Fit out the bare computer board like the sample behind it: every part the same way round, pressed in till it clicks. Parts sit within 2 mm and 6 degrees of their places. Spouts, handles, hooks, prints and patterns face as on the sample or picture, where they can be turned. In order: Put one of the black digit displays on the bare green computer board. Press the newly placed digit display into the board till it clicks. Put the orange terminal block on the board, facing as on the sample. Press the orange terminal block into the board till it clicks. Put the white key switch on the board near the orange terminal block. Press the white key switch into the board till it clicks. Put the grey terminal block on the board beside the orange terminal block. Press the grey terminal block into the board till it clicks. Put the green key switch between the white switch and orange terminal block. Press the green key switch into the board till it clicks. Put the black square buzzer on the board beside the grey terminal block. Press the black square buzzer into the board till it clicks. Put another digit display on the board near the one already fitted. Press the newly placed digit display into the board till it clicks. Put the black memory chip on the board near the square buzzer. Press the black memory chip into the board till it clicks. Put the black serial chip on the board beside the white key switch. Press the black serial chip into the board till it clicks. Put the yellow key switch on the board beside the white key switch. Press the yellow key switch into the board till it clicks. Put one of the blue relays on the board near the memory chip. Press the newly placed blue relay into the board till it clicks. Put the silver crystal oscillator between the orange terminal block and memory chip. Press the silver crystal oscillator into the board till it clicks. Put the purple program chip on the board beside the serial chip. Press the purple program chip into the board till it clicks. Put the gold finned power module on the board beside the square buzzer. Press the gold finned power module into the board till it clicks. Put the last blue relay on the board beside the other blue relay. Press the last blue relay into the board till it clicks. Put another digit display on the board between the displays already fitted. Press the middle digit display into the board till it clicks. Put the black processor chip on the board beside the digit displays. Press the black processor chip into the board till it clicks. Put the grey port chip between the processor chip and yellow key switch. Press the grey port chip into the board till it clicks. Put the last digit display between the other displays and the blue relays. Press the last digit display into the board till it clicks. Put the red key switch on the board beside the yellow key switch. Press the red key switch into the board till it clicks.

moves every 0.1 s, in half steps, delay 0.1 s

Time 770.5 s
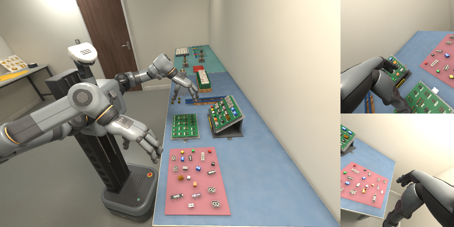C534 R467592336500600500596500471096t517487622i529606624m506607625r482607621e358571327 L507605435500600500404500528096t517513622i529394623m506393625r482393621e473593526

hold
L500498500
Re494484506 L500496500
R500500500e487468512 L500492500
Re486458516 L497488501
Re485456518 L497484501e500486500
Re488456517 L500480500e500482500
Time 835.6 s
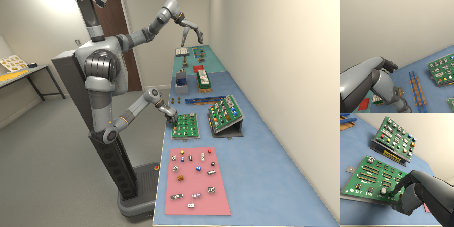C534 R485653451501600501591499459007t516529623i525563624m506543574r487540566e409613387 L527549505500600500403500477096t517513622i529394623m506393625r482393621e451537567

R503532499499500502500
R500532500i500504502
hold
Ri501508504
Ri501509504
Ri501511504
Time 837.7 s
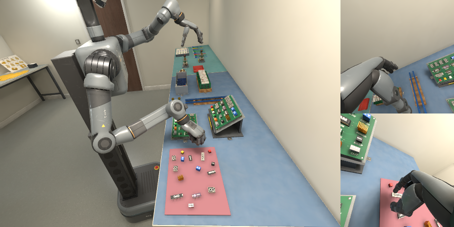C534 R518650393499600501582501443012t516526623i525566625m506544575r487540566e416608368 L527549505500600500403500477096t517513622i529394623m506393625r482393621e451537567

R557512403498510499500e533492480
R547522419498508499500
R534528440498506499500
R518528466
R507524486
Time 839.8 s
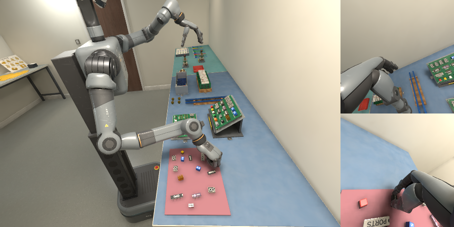C534 R532661371500600500577500436004t516531624i524558626m506544575r487540566e425607365 L527549505500600500403500477096t517513622i529394623m506393625r482393621e451537567

R495470507501494498500t501512497i499488496
R486458523500478500500m500500497r500500497
R475454542500462500500m500500497r500500497e473474463
R465462558500448500500t503511497m500500497r500500497
R458474566500440500500m500500497r500500497
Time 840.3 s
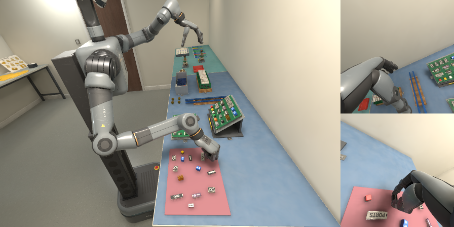C534 R529653376500600500586500449002t515532624i524557625m506544571r487540563e421604360 L527550505500600500403500477096t517513622i529394623m506393625r482393621e451537567

R457484570500436500500
R458492572500436500500m500500497r500501497
R458498572503436499500e493454453
R458500570503436499500m500500497r500501498
R457502570502436501500
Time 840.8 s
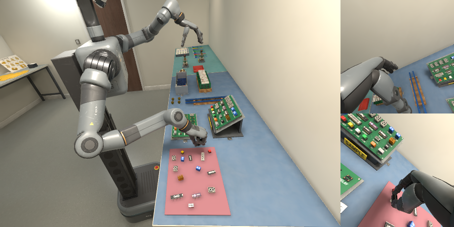C534 R518649395501600500600499506002t515532624i524557625m506544566r487541558e415593349 L527550505500600500403500477096t517513622i529394623m506393625r482393621e451537567

R457500570502436501500t504510497m500501498r500501499
R458502570502436501500
R458504570502436501500
R460506571503436499500
R462508567503438499500
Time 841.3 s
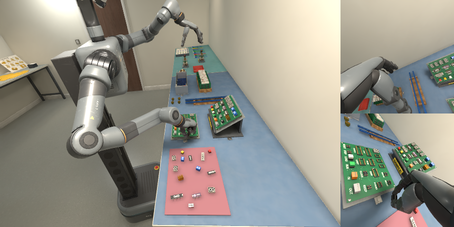C534 R506649414501600501579499561003t516532624i524557625m506545564r487542557e423581338 L527549505500600500403500477096t517513622i529394623m506393625r482393621e451537567

R466512556502446501500
R474518544500458500500
R484522528500472500500
R490522516502486501500
R495514507502494501500
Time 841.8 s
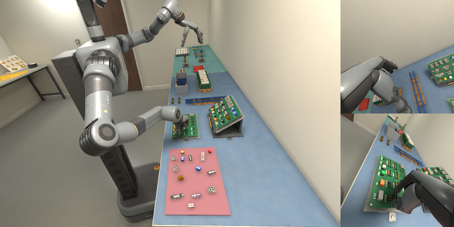C534 R498653428502600501545498589003t517532624i524557625m506545564r487542557e438577337 L527550505500600500403500477096t517513622i529394623m506393625r482393621e451537567

hold
hold
hold
R502504501
R503506499502500501500
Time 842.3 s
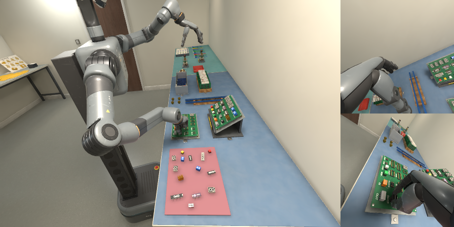C534 R497655429501600502542497591003t517532624i524557625m506545564r487542557e439577337 L527549505500600500403500477096t517513622i529394623m506393625r482393621e451537567

R502506501
R502508501
R500508500
R500506500
R500504500
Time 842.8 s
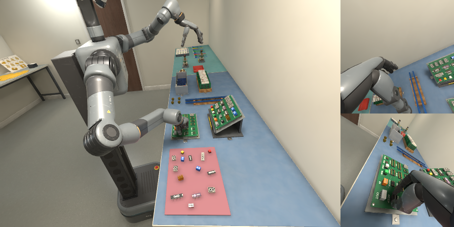C534 R497657429501600503542497591003t517532624i524557625m506545564r487542557e439578338 L527549505500600500403500477096t517513622i529394623m506393625r482393621e451537567

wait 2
Rt501506499i500494498
Rt500500501i500499500
R500500500t500499500i500501500
Rt500499500i500502500
R501500498t500498499i500502499
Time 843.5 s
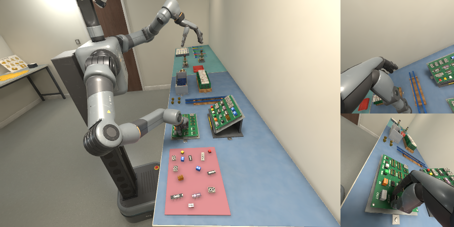C534 R497657429501600503542497591004t516531624i524558625m506545564r487542557e439578338 L527549505500600500403500477096t517513622i529394623m506393625r482393621e451537567

R500498500t500497500i500503500
R500490500t501496500i501506500m500499504r500499504
R498482499t501499500m500499507r500498506
R498484493497498501500i500503500m500499507r500498506
R498488487497496501500m500500506r500499505
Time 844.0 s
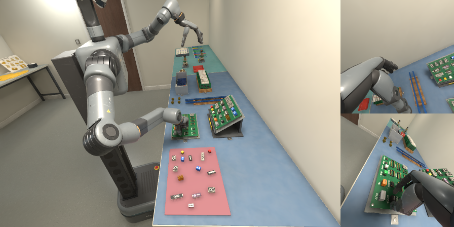C534 R497655429501600503542497591011t517527624i525564625m506544568r487541560e439577337 L527549505500600500403500477096t517513622i529394623m506393625r482393621e451537567

R498494480497494501500t500501500m500500504r500500504
R498500476496494501500m500500503
R497508484
R498516495500498500500
R500526500
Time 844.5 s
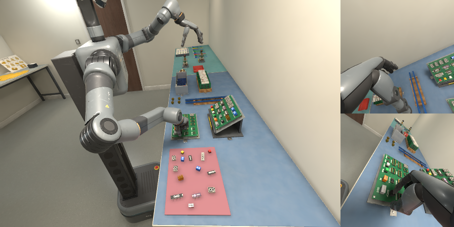C534 R497654424501600500538499592010t517528624i525565625m506544574r487540566e441571335 L527549505500600500403500477096t517513622i529394623m506393625r482393621e451537567

R500536500
R498536495
Ri501506503
R496532488i501509503
Ri501510504
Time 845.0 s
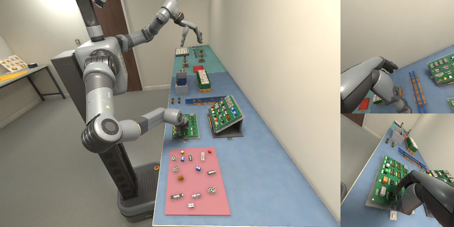C534 R498655426502600503537497593006t517528624i525558622m506544575r487540566e442573335 L526549505500600500403500477096t517513622i529394623m506393625r482393621e451537567

R496530488i501512504
R496516488i501513504
R495502485t500498500i502517504
R492488474495498502500t500492500i502523503
R487476459497494501500i502521501
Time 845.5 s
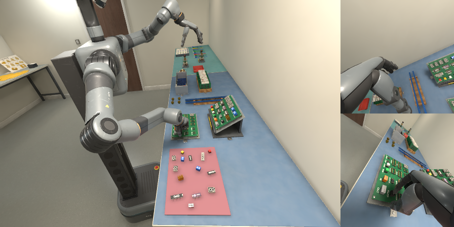C534 R497654424500600501538499593013t517527624i525569626m506544575r487540566e442571335 L527550505500600500403500477096t517513622i529394623m506393625r482393621e451537567

R480474431498488499500i501506499
R471484407500484500500i500494499
R473494412500484500500i499491499
R483500428500488500500
R488502438499492502500i500497500
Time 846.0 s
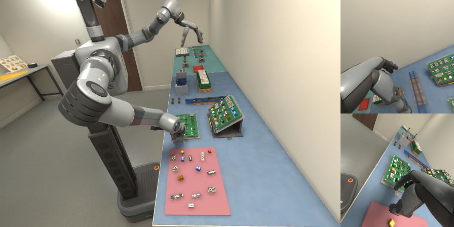C534 R491650404501600501526499597023t517520624i526575625m506544575r487540566e445543330 L526549505500600500403500477096t517513622i529394623m506393625r482393621e452537567

R485504440497492501500
R479512438499488502500i500499500
R478520435502488501500
R485524452502492501500
R492526476
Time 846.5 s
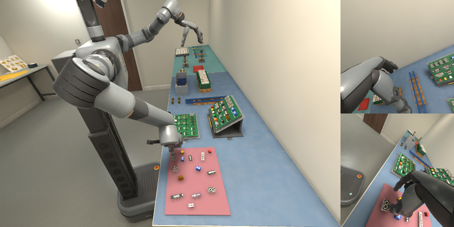C534 R487654387501600500518500598022t517520624i526573625m506544575r487540566e447531331 L527549505500600500403500477096t517513622i529394623m506393625r482393621e451537567

R497516490499498502500
hold
hold
R499500502
hold
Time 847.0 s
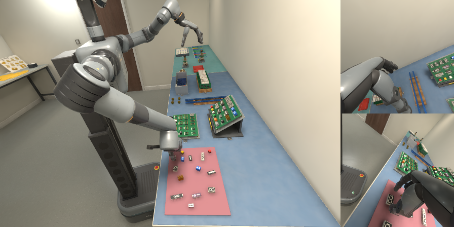C534 R486656385500600500516500599022t517520624i526573625m506544575r487540566e446534331 L527549505500600500403500477096t517513622i529394623m506393625r482393621e451537567

hold
R500506500
R500514500
R500520500
R500522500t500503500i500497500
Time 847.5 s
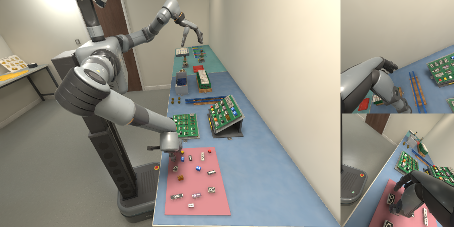C534 R486659385500600500516500599022t517520624i526573625m506544575r487540566e446536331 L527549505500600500403500477096t517513622i529394623m506393625r482393621e451537567

R498518499t500505500i499494500
R498512499t500505500
R500506500t500505500i500494500
Rt500505500i500494500
Rt500501499i500498499
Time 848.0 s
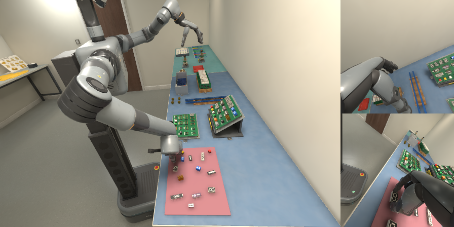C534 R486662385500600500516500599013t517525624i525566625m506544575r487540566e446540330 L527549505500600500403500477096t517513622i529394623m506393625r482393621e451537567

Rt501505498i500495498m500500499
Rt501509498i499491497m500500497r500500497e494504498
Rt501511498i499490497e482512496
Rm500500497r500500497e477518494
Ri499490497m500500497r500500497e474520495
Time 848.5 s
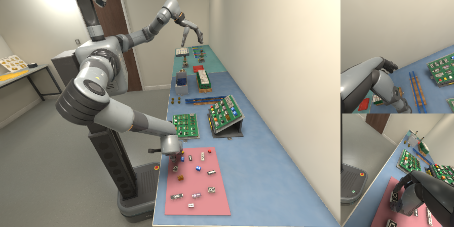C534 R486662385500600500516500599012t516526623i525565625m506544572r487540564e444541330 L527550505500600500403500477096t517513622i529394623m506393625r482393621e451536567

Rm500500497r500500497e468520493
Rm500500497r500500497e466524494
R499500502e463528496
Rt503510498m500500497r500501497e461530497
R500488500e469514498
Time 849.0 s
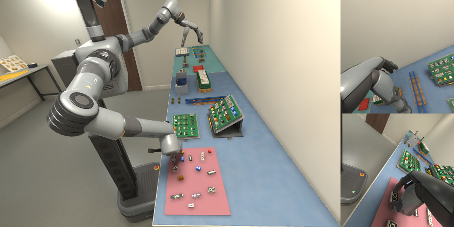C534 R486662385500600500517500599011t516526623i525565625m506544568r487540560e435548328 L527549505500600500403500477096t517513622i529394623m506393625r482393621e451537567

R501470503m500500497e484484497
R507458517500512500500m500501498r500501499
R515452535500524500500
R518464545500530500500e521460501
R520480547500532500500e496508499
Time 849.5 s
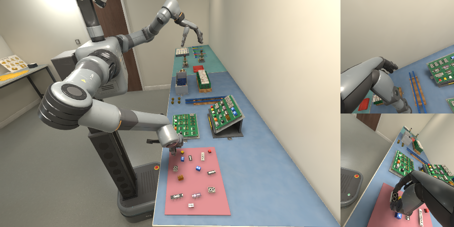C534 R488654388500600500526500597012t517526623i525565625m506545564r487542557e434542328 L527549505500600500403500477096t517513622i529394623m506393625r482393621e452537567

R519486549502532501500e461554497
R518488551503534499500e440588502
R527492562501546498500e423632520
R534496578501556498500e427662544
R541496589501562498500e439674576
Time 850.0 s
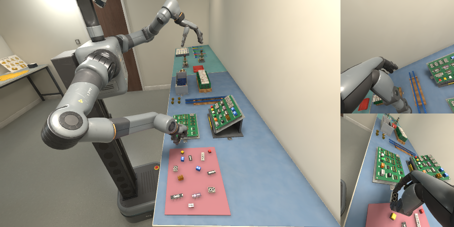C534 R494650405500600501561499579012t517526623i525565625m506545564r487542557e423559329 L526549504500600500403500477096t517513622i529394623m506393625r482393621e451537567

R542498591501564498500
R542500591499564497500
R540502590498562499500
R540502592500562500500
R538504592501562498500
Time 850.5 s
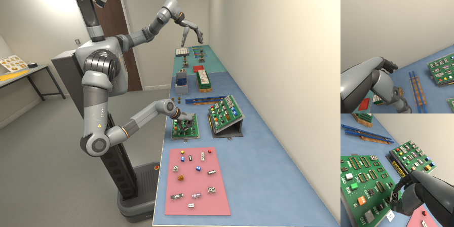C534 R506649430501600501595499532012t517526623i525565625m506545564r487542557e414601358 L527549505500600500403500477096t517513622i529394623m506393625r482393621e452537567

R539506590499562497500e534556639
R537508587499560497500e562534608
R532512577501552498500e576518573
R526516560501540498500e574508549
R517520538500526500500e559500525
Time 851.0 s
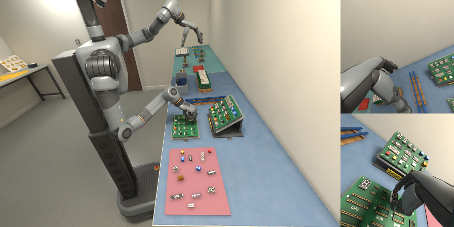C534 R515651453502600501598498479012t517526623i525565625m506545564r487542557e427615390 L527550505500600500403500477096t517513622i529394623m506393625r482393621e451537567

R510520520500516500500e542496506
R504514508e522498499
hold
hold
hold
R501504498501498503500e507498492
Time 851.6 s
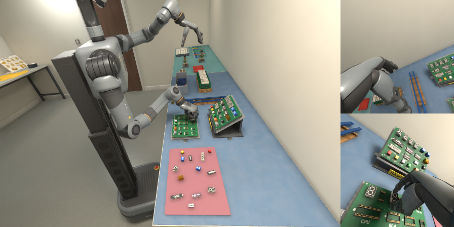C534 R517655457503600500595498469012t517526623i525565625m506545564r487542557e436615394 L527550505500600500403500477096t517513622i529394623m506393625r482393621e451537567

R501506498501496504500e515496488
R503506499
R503506499
R501506498
R500506500
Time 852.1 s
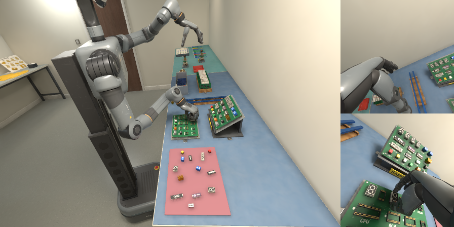C534 R518656457501600501596500471012t517526623i525565625m506545564r487542557e438615392 L527550505500600500403500477096t517513622i529394623m506393625r482393621e451537567

R500506500
hold
R500502500
hold
Rt502508498i500493498m500500499r500501499
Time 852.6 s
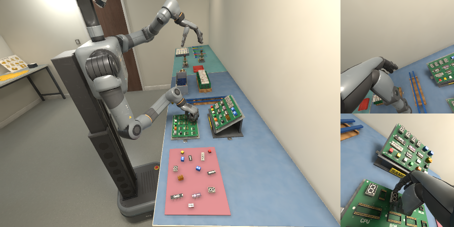C534 R517657457501600501596500471012t516526623i525565625m506545564r487542557e438615392 L527549505500600500403500477096t517513622i529394623m506393625r482393621e451537567

Rt501503500i500498500m500500499r500501500
Rt500499500i500501500m500500501r500499500
Rt500499500i500501500m500500501r500499501
R500498500t500498500i500501500
Rt500498500i500502500
R500496500t500497500i500503500
R500490500m500500501r500500501
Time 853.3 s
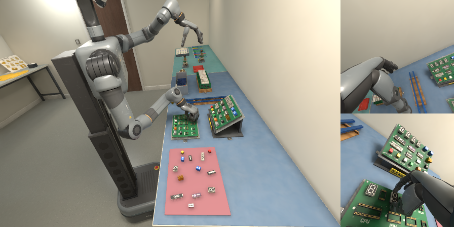C534 R517657457501600501596500471016t516524624i525567625m506545564r487542557e438615392 L527550505500600500403500477096t517513622i529394623m506393625r482393621e451537567

R498486499i500502500m500499505r500499505
R491486501m500500506r500498506
R482490502500498500500t501500500i500501500m500500506r500499506
R471494503499496502500m500500505r500500504
R468498501497496501500m500500504r500500503
